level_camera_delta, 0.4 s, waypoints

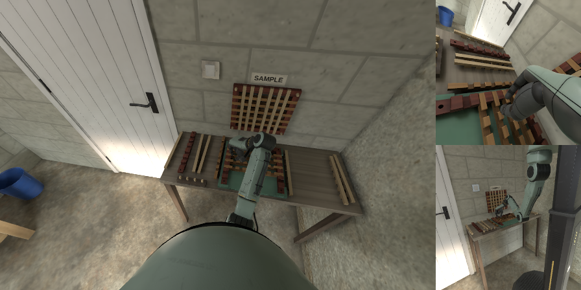R 92 708 538, -3 100 5, -59 -6 81, 7, tips 19 37 149, 21 75 150, 8 52 89, -13 48 80. Base. Head 1 49. Camera 796, 0 76 66, 100 0 0

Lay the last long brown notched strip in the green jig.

R442505537501443502501t500500500i500500499m500500500r500500499 B500500500 E500501
